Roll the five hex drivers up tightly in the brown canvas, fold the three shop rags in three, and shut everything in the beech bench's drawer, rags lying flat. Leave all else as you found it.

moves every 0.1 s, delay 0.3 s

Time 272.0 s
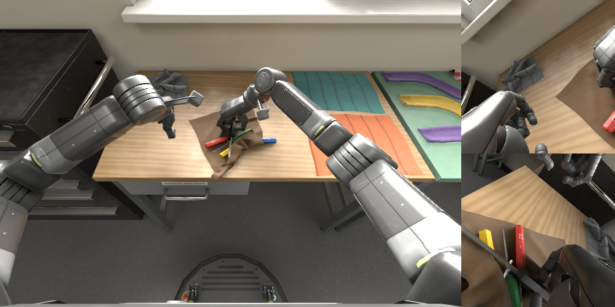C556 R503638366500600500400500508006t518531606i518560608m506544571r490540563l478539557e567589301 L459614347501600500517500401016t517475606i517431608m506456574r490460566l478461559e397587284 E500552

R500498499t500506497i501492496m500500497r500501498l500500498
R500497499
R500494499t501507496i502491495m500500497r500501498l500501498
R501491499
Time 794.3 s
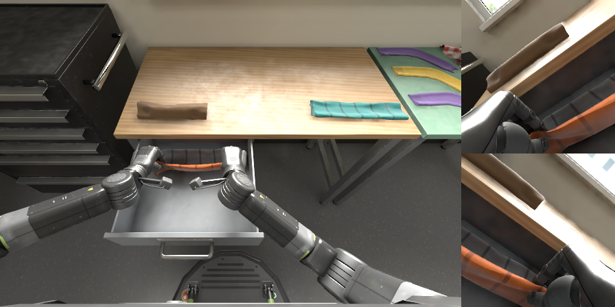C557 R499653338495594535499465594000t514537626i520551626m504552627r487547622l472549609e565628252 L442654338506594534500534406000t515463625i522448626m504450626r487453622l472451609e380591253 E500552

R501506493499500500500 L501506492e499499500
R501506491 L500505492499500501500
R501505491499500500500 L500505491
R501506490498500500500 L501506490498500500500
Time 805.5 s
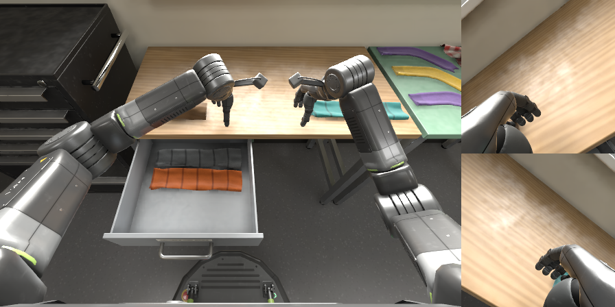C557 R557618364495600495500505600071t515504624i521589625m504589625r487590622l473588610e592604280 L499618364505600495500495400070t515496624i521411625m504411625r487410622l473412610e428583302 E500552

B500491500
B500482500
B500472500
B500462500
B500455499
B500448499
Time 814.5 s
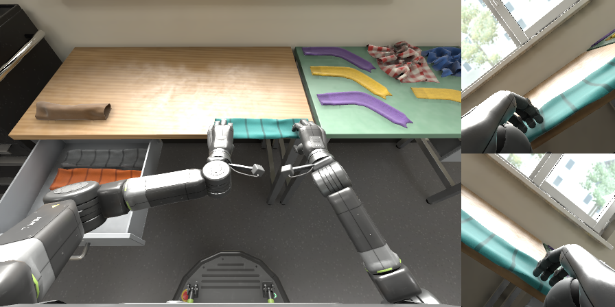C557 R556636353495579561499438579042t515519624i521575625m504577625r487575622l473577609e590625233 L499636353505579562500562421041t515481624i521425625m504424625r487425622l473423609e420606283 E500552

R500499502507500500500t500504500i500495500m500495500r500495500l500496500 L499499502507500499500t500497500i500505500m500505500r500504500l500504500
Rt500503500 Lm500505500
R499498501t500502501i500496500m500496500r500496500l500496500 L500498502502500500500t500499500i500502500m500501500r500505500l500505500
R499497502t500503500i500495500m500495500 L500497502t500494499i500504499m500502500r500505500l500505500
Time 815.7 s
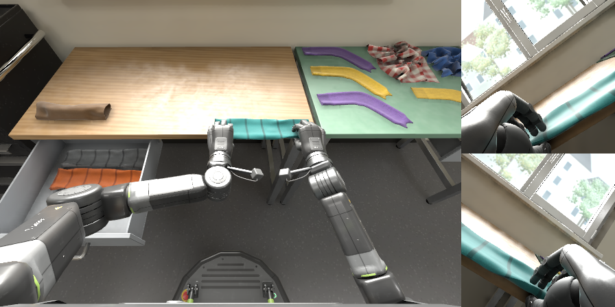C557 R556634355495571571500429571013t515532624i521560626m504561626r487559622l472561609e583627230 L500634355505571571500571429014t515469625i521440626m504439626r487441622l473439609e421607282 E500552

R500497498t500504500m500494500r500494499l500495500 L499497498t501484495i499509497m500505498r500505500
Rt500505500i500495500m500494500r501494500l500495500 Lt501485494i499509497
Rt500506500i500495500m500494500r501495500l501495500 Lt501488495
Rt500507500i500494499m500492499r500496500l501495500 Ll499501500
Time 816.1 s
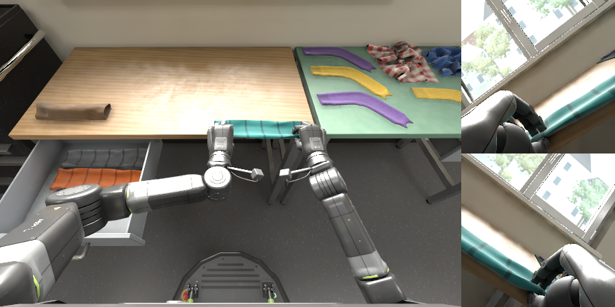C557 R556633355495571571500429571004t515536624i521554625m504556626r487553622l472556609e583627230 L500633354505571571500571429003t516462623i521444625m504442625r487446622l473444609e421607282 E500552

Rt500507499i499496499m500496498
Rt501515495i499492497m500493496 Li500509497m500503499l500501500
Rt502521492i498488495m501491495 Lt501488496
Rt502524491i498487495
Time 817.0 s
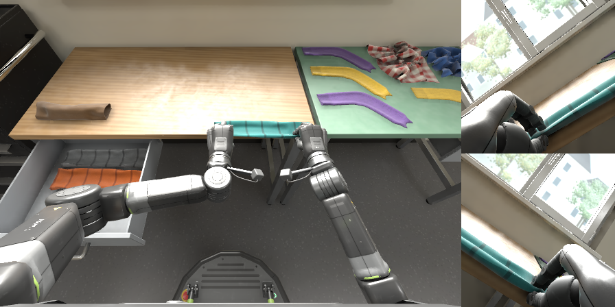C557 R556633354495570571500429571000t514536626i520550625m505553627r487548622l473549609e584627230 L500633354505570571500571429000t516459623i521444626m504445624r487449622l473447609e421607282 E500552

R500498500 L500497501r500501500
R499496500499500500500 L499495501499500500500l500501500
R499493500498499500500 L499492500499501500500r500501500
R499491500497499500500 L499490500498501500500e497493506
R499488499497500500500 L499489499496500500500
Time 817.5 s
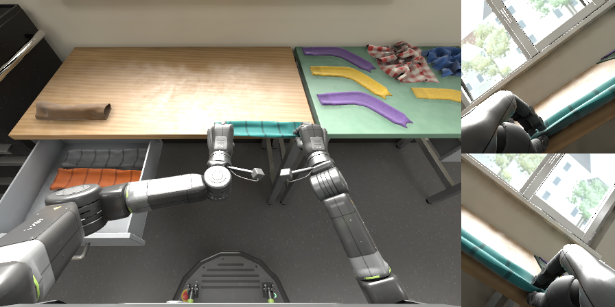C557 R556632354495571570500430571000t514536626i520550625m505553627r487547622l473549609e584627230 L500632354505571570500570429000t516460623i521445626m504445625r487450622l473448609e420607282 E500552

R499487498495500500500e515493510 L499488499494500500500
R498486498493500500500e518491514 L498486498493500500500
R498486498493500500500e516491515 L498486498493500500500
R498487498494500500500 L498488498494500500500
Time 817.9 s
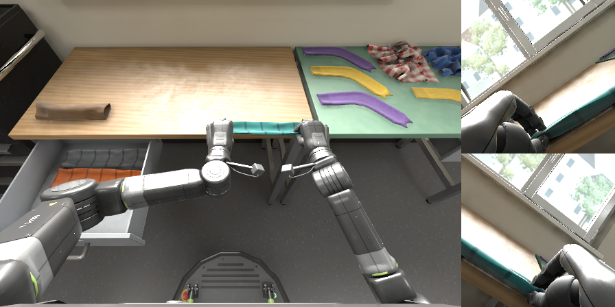C557 R556628354495575566500434575000t514536626i520550625m505552627r487547622l473549609e590625233 L499628354506575566500566425000t516460623i521445626m504445625r487450622l473448609e419604285 E500552

R498491498495500500500 L499491498496500500500
R499494499 L499494498497500500500t501486495
Rm500491496
hold
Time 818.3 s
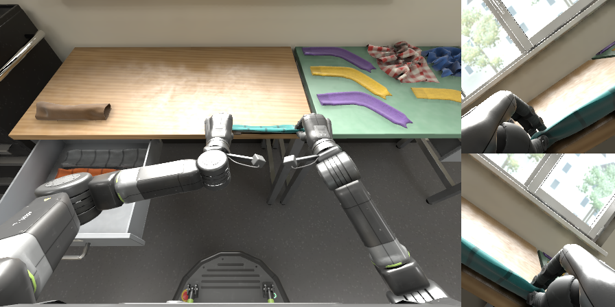C557 R555624353495580560500440580000t514536626i520550625m505552627r487547622l473549609e594622237 L499624353506580560500560420000t516460623i521445626m504445625r487450622l473448609e418602286 E500552

hold
Li499511496
hold
L499499500
R500499500 Lr500501500
hold
L500499500
hold
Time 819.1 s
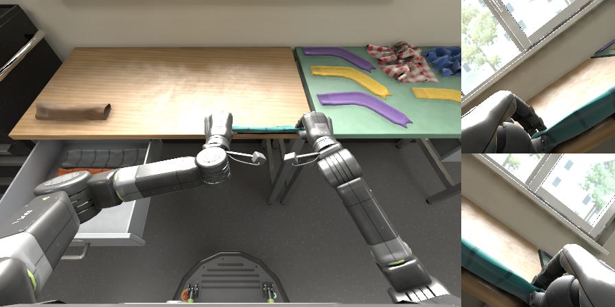C557 R555623353495581559500441581000t514536626i520550625m504552627r487547622l473549609e595622239 L499623353506581558500558419000t516460623i521445626m504445625r487450622l473448609e418602287 E500552

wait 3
R498498498499500500500 L498499498
R497498496 L496499496
R494497492499500500500 L494498492499500500500
R492497489498500500500 L492497489498499500500
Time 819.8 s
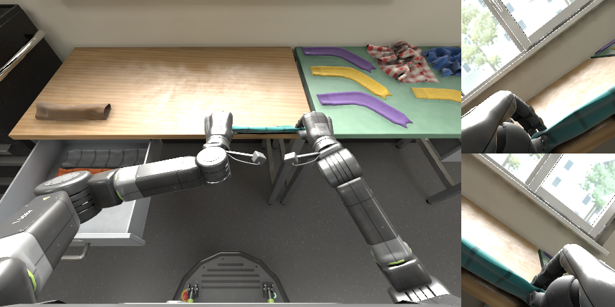C557 R556623353495581559500441581000t514536626i520550625m504552627r487547622l473549609e595622239 L499623353506581558500558419000t516460623i521445626m504445625r487451622l473448609e418602287 E500552

R489496486497500500500 L490497486497499500500
R487496484497499500500 L488497484497500501500
R485496483496499499500 L486497484497500501500
R483497484496500499500 L484497485497500500500
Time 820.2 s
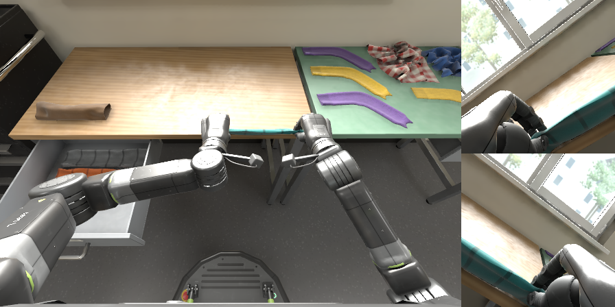C557 R553622349495582557500443582000t514536626i520550625m504552627r487547622l473549609e594622238 L496622349505582556500557418000t516460623i521445626m504445625r487451622l473448609e416602286 E500552

R479497487496500500500 L480498486496500500500e480494493
R476499488496500500500 L476500488496500500500e477492492
R474500489495500500500 L473500490496500500500e475491489
R472501490495500500500 L472501490495500500500e474490487
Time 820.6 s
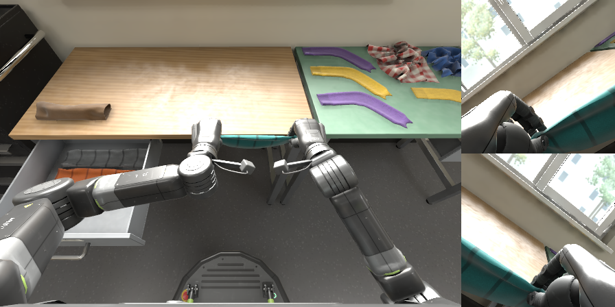C557 R545621342495586552500448586000t514536626i520550625m504552627r487547622l473549609e590624237 L489621342505585552500552415000t516460623i521445626m504445625r487451622l473448609e408601282 E500552

R471500491495500500500 L472501490495500500500e474488486
R472500491495500500500 L472501491495499500500e474487485
R472501490495500500500 L472500491495500500500e474486485
R472502490495500500500e478504508 L471501490495500500500e474484484
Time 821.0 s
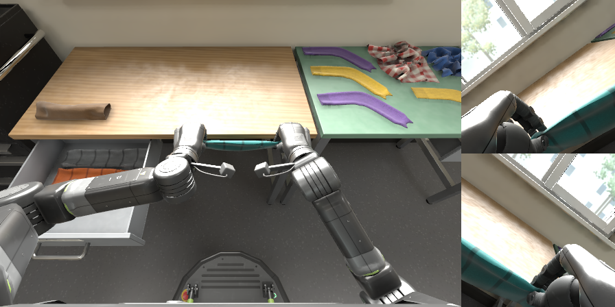C557 R534622337495589545500454589000t514536626i520550625m504552627r487547622l473549609e581627240 L478622337505589546500546411000t516460623i521445626m504445625r487451622l473448609e398596276 E500552

R472501491495500500500e487501515 L472501490495500500500
R473500492495500500500e496496521 L473500491495500500500
R476501492496500500500e499496522 L476501492496500500500
R480500493497500500500e499496519 L480500494496500500500
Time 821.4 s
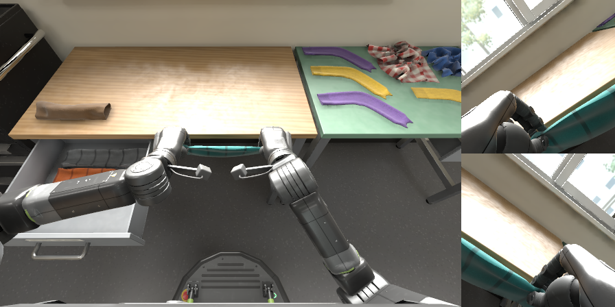C557 R522622333495592539500461592000t514536626i520550625m504551627r487547622l473549609e573629244 L466623333505592540500540408000t516460624i521445626m504445625r487451622l473448609e387590270 E500552

R487501495497499500500e499497514 L487500495
R492500497e500497510 L492499497
Re501498506 L497500498499500500500
hold
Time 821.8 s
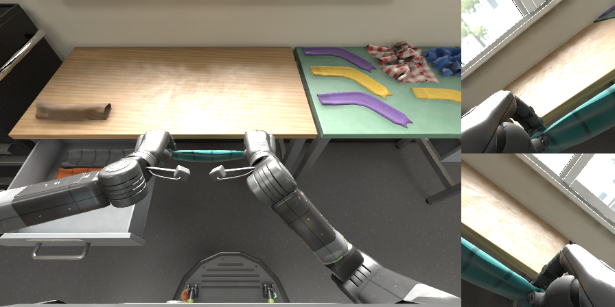C557 R513623330495594535499465594000t514536626i520550625m504551627r487547622l473549609e572627252 L457623330505594535500535406000t516460624i521445626m504445625r487451622l473448609e380584263 E500552

hold
hold
hold
L501499501
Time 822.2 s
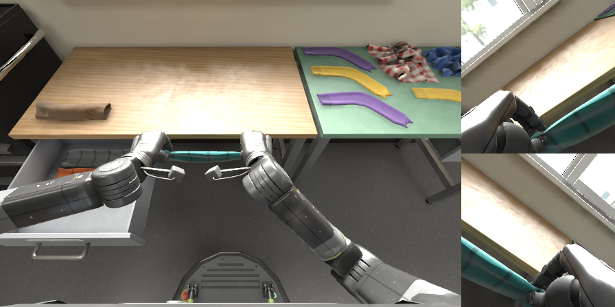C557 R512623330495594534499466594000t514536626i520550625m504551627r487547622l473549609e572627253 L456623330505594534500534406000t516460624i521445626m504445625r487451622l473448609e379583263 E500552

R502500500 L502499501
hold
hold
hold
hold
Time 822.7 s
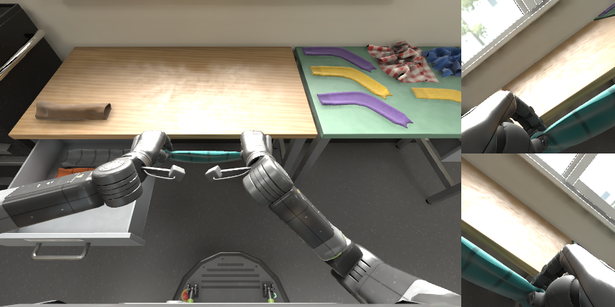C557 R513623330495594534499466594000t514536626i520550625m504551627r487547622l473549609e573627253 L456623330505594534500534406000t516460624i521445626m504445625r487451622l473448609e379583263 E500552

hold
B500504500
B500511500
B500520500
B500529500
B500537500
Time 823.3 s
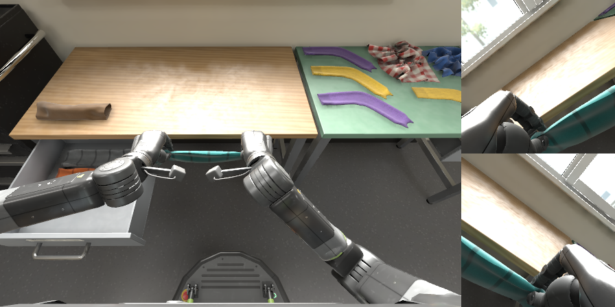C557 R512623330494594534499466594000t514536626i520550625m504551627r487547622l473549609e572627253 L456623330505594534500534406000t516460624i521445626m504445625r487451622l473448609e378583263 E500552

B500544500
R499499500500501500500 B500549500
B500555500
B500560500
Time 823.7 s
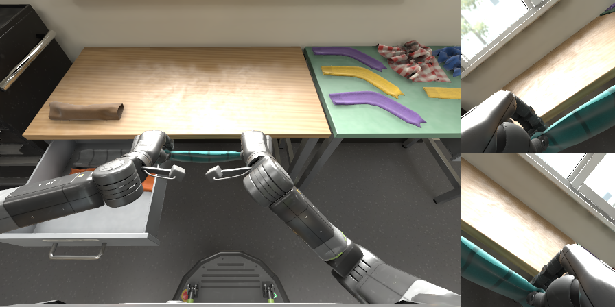C557 R512623330495594534499466594000t514536626i520550625m504551627r487547622l473549609e572627253 L456623330505594534500534406000t516460624i521445626m504445625r487451622l473448609e379583263 E500552

B500563500
B500565500
B500565500
B500565500
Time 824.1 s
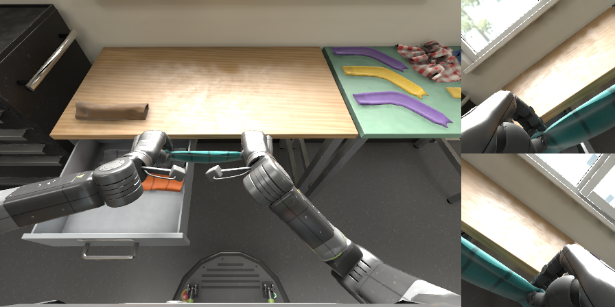C557 R513623330495594534500466594000t514536626i520550625m504551627r487547622l473549609e575627253 L456623330505594534500534406000t516460624i521445626m504445625r487451622l473448609e382583263 E500552

B500564500
B500561499
B500556500
B500551500
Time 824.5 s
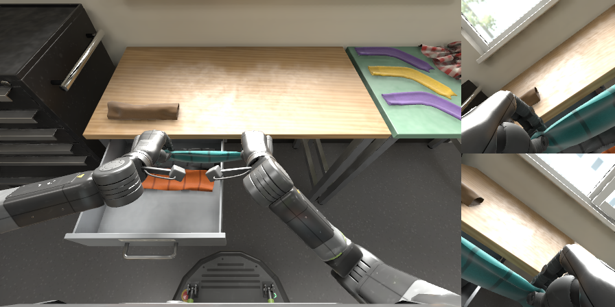C557 R513623330495594534500466594000t514536626i520550625m504551627r487547622l473549609e576627253 L456623330505594534500534406000t516460624i521445626m504445625r487451622l473448609e383583263 E500552

B500544500
B500538500
B500530500
B500522500
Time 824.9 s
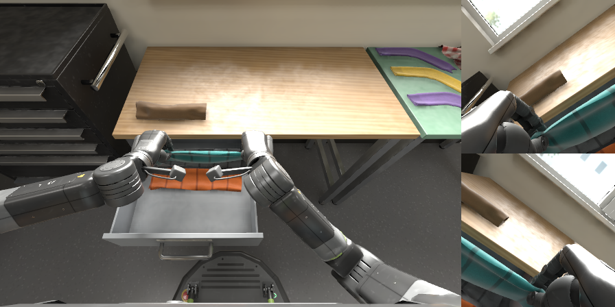C557 R513623330495594534500466594000t514536626i520550625m504551627r487547622l473549609e574627253 L457623330505594534500534406000t516460624i521445626m504445625r487451622l473448609e380583263 E500552

B500514500
hold
hold
hold
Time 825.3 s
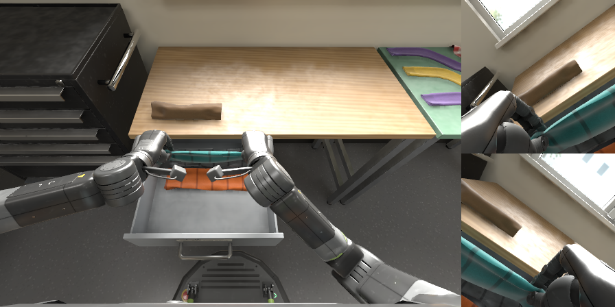C557 R513623330495594534500466594000t514536626i520550625m504551627r487547622l473549609e574627253 L457623330505594534500534406000t516460624i521445626m504445625r487451622l473448609e380583263 E500552

hold
hold
hold
hold
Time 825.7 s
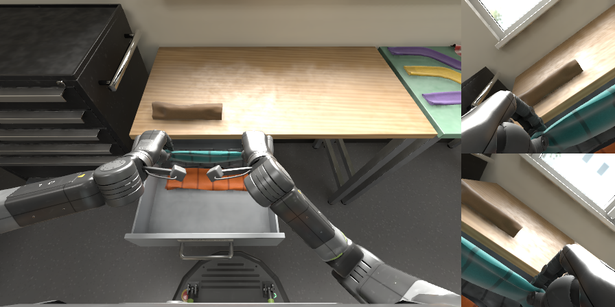C557 R513623330495594534500466594000t514536626i520550625m504551627r487547622l473549609e572627253 L456623330505594534500534406000t516460624i521445626m504445625r487451622l473448609e379583263 E500552

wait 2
R501502498 L501501498
R501505496499500500500 L501504496499500500500
R501509494 L501509494
R501512492498500500500 L501513491498500500500
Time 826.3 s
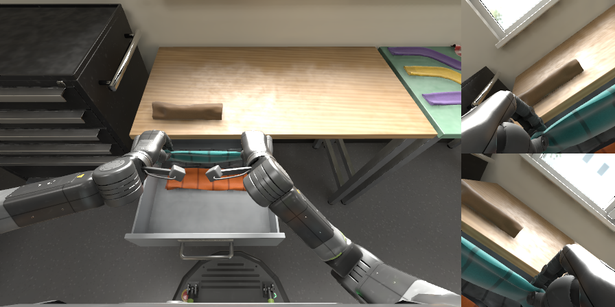C557 R513623330495594534500466594000t514536626i520550625m504551627r487547622l473549609e572627253 L456623330505594534500534406000t516460624i521445626m504445625r487451622l473448609e379583263 E500552

R501515490498500500500 L501515490
R501516489498500500500 L500515489498500500500
R501517489498500500500 L500516489498500500500
R500516490498500500500 L501516490498500501500l500501500
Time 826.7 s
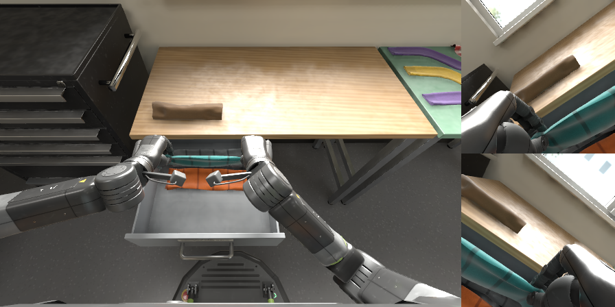C557 R513628327495595532500468595000t514536626i520550625m504551627r487547622l473549609e574628249 L456628327505594532500532405000t516460624i521445626m504445625r487451622l473448609e379585261 E500552

R500516492498500501500 L501516492498500501500
R501516493498500501500 L501516493497500500500
R501516495498500500500 L501516494
R501517495498500500500e505500494 L501517495498500500500
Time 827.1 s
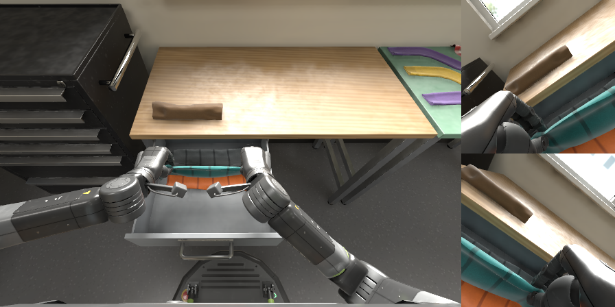C557 R513634323495595530500470595000t514536626i520550625m504551627r487547622l473549609e575628245 L456634323505595530500530405000t516460624i521445626m504446625r487451622l473449609e379587259 E500552

R501517495498500500500e506499495 L501517495498500500500
R501517495498500500500 L501516495498500500500
R501516495498500500500 L501515496e502503500
R501515496 L500515496498500500500
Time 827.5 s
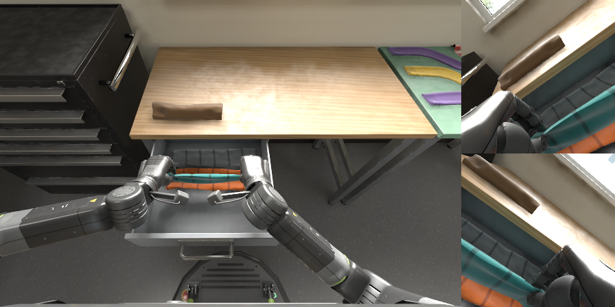C557 R513642320495596527500473596000t514536626i520550625m504551627r487547622l473549609e577628240 L456642320505596527500527404000t516460624i521445626m504446625r487451622l473449609e380590257 E500552

R501514497499500500500 L500514497t501485494
R500512498498500500500 L501513497498500500500
R501512497 L501511497
R501510496498500500500 L501510497498500500500
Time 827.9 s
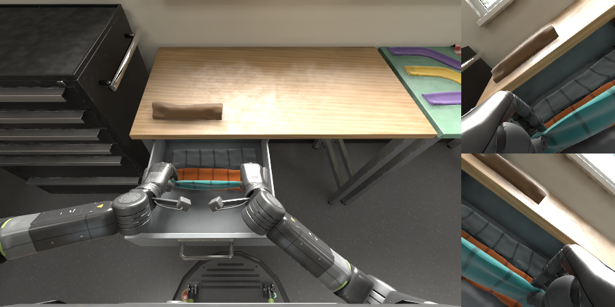C557 R513649318495597524500476597000t514536626i520550625m504551627r487547622l473549609e578629238 L456649318505597524500524403000t516460624i521445626m504446625r487451622l473449609e381591257 E500552

R501509495498500500500 L501509495498500500500
R500507494497500501500 L501507493497500500500
R500507492497500500500 L500506492497500500500
R501506492497500500500 L500506492497500501500
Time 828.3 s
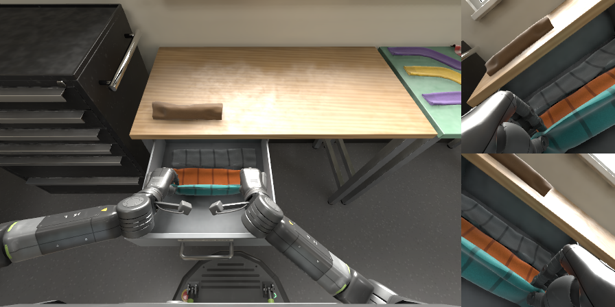C557 R513654317495597522500478598000t514536626i520550625m504551627r487547622l473549609e578629236 L456654317505597522500522403000t516460624i521445626m504446625r487451622l473449609e381592256 E500552

R501506492497500500500 L500506492497500501500
R501506492497500500500 L501505492497500500500
R501505492497500500500 L501505492497500500500
R501504492497500500500 L501505492497500500500
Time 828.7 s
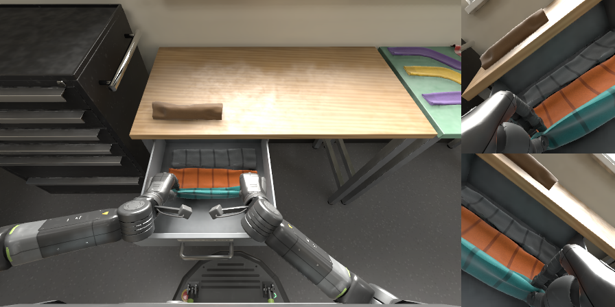C557 R513657313495598518500482598000t514536626i520550625m504551627r487547622l473549609e578629234 L456657313505598518500518402000t516460624i521445626m504446625r487451622l473449609e382593255 E500552

R501504492497500500500 L501504492497500500500
R500505491497500500500 L500504492497500500500
R500505491497500500500 L500504492497500500500
R501504492497500500500e503499499 L500504492497500500500
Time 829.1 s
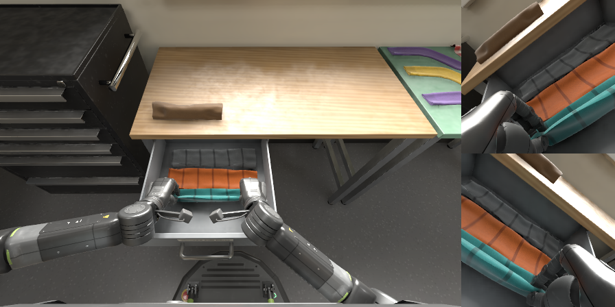C557 R513659310495599514500486599000t514536626i520550625m504551627r487547622l473549609e578629232 L456659310505599514500514401000t516460624i521445626m504446625r487451622l473449609e381594254 E500552

R501503493497500500500 L501503492497500500500
R501502494497500500500 L501503492497500500500
R500502493 L501503493497500500500
R500502493498500501500 L500502493e499498502
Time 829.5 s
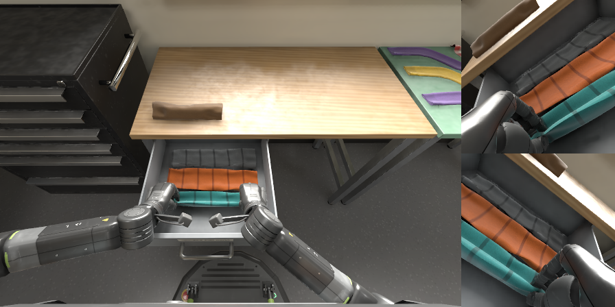C557 R513662306495599509500491600000t514536626i520550625m504551627r487547622l473549609e579629231 L456662306505599509500509400000t516460624i521445626m504446625r487451622l473449609e381594253 E500552

R501503493497500501500 L501502494498500500500e499498502
R501503494497500500500 L501501495498500500500
R501501496 L501501496498500500500
R500501497499500500500 L500501497
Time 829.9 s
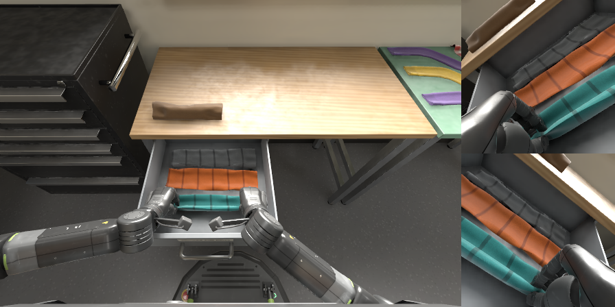C557 R512663302494600506500494600000t514536626i520550625m504551627r487547622l473549609e579629229 L456663302505600506500506400000t516460624i521445626m504446625r487451622l473449609e381593253 E500552

hold
hold
R501500501
hold
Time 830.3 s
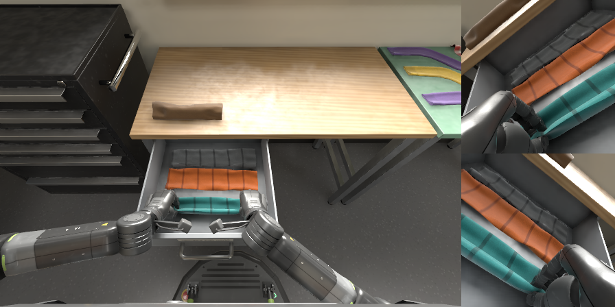C557 R513663300495600504500496600000t514536626i520550625m504551627r487547622l473549609e579629229 L456663301506600504500504400000t516460624i521445626m504446625r487451622l473449609e381593253 E500552

hold
hold
hold
R500501501
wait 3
R501500502 L501500501
R501500503501500500500 L501500503501500501500
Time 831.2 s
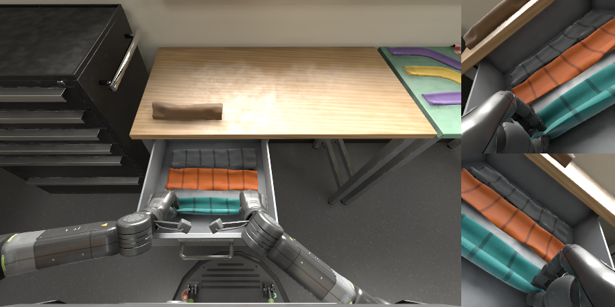C557 R512664301495600504500496600000t514536626i520550625m504551627r487547622l473549609e579629229 L456663301506600504500504400000t516460624i521445626m504446625r487451622l473449609e381593253 E500552

R501500504502500500500 L501499504502500501500
R501500505503500500500 L501499505502500500500
R501500505503500500500 L500500505502500500500
R500500505503500500500 L500500506503500500500
R500500506503500500500 L501500505503500500500
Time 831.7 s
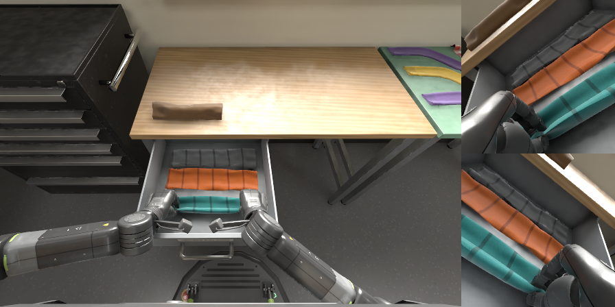C557 R513664302495600506500494600000t514536626i520550625m504551627r487547622l473549609e579629229 L456663302505600506500506400000t516460624i521445626m504446625r487451622l473449609e381594253 E500552

R501500506503500500500 L501500505503500500500
R501500505503500500500 L500500505503500500500
R501500505503500500500 L500500505503500500500
R500500504503500500500 L501500505502500500500
